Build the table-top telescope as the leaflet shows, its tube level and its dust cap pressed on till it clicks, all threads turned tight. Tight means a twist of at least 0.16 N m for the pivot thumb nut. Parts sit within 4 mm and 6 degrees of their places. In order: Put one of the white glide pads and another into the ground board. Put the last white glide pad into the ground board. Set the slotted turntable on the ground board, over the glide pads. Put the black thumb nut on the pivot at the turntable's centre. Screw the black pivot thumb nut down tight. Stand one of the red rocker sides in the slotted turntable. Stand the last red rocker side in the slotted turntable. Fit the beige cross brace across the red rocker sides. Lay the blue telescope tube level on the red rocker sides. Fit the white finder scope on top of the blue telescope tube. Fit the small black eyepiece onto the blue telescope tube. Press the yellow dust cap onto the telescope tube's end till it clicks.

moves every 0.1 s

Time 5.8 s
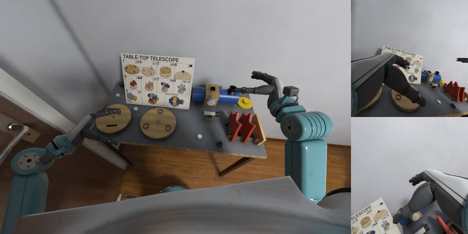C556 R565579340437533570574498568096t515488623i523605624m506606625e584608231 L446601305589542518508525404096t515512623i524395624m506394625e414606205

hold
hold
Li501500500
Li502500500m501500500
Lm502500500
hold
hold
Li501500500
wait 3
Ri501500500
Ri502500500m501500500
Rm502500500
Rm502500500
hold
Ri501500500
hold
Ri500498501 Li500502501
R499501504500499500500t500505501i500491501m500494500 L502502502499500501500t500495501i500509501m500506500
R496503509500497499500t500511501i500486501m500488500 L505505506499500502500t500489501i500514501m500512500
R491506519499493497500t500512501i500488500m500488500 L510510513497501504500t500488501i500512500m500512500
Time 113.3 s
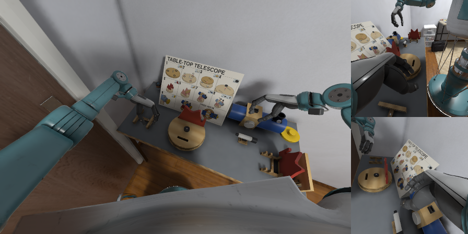C556 R588611323463591481452499588030t515524625i524569626m506569625e626573242 L468629328508582443401500487030t515476624i524431625m506431625e428574289

R548512462499475500500
R546514460499476500500
R544516457498477500500
R542517455498477500500
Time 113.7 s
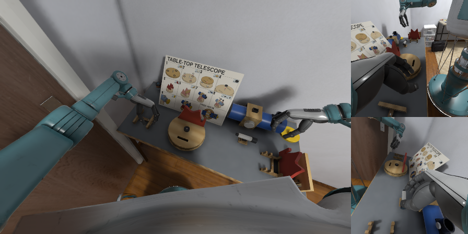C556 R609616306471591470426499567030t515524625i524569626m506569625e627571238 L468629328508582443401500487030t515476624i524431625m506431625e428573289

R540519454498478500500
R537522454498480499500
R531524458498482499500
R523525465498486500500
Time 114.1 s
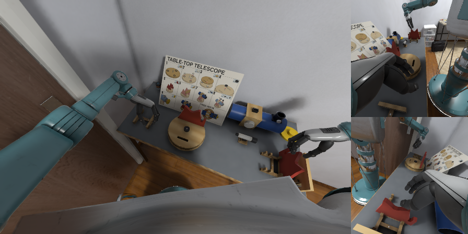C556 R624625288481591463410499544030t515524625i524569626m506569625e628570236 L468629328508582443401500487030t515476624i524431625m506431625e428574289

R513523478498491500500
R505519490
R500510497499498500500
hold
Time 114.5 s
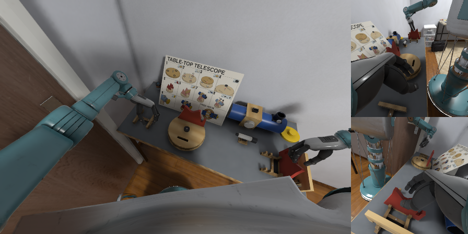C556 R626631284483591461408499539030t515524625i524569626m506569625e627571236 L468629328508582443401500487030t515476624i524431625m506431625e428573289

hold
R500500500
R500501500
R500504500
R500507500500500499500
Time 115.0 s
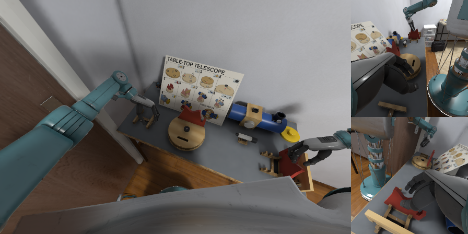C556 R626633284483591461408500539030t515524625i524569626m506569625e627572237 L468629328508582443401500487030t515476624i524431625m506431625e428573289

R500512500
R500516500
R500514500
R500510500
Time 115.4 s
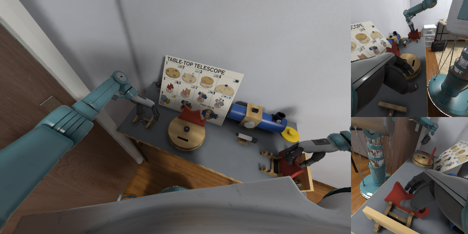C556 R626638283484590461408500539030t515524625i524569626m506569625e626574238 L468629328508582443401500487030t515476624i524431625m506431625e428573289

hold
hold
hold
Rt500507500i500494500m500495500
hold
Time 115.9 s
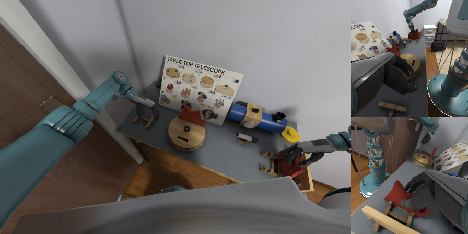C556 R626639284484591461408500539027t515525625i524567626m506568625e626574239 L468629328508582443401500487030t515476624i524431625m506431625e428574289

Rt500507500i499494500m500495500
Rt500506500i499494500m500495500
Rt500505500i500494500m500495500
Rt500506500i500494500m500495500
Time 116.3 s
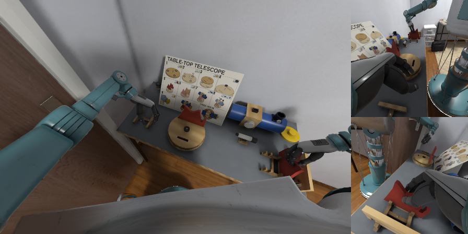C556 R626639284484591461408500539011t515534625i524559626m506560626e626574239 L468629328508582443401500487030t515476624i524431625m506431625e428573289

Rt500502500i500495500m500495500
Rt500501499i500499499m500495500
Rt500507498i499496498m500498499
Rt501515496i499493498m500497498
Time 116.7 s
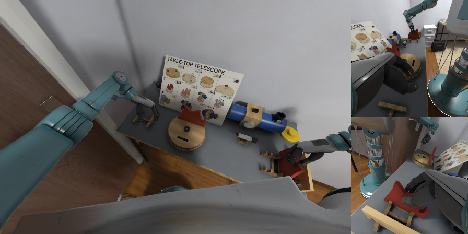C556 R626639284484591461408500539008t515534625i524557626m506558626e626574239 L468629328508582443401500487030t515476624i524431625m506431625e428573289

Rt502521493i498490497m500494496
Rt502522492i498489496m500492495
R500497500m499491496
R500491500
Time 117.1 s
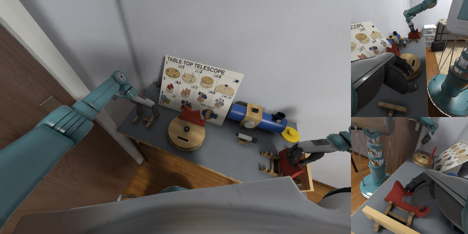C556 R626638283484591461408500539007t515536625i525557626m506558625e626574239 L468629328508582443401500487030t515476624i524431625m506431625e428573289

R500483500m499492496e505490495
R499474501e507487493
R494471510500503500500e505490495
R485473523500509500500e502496500
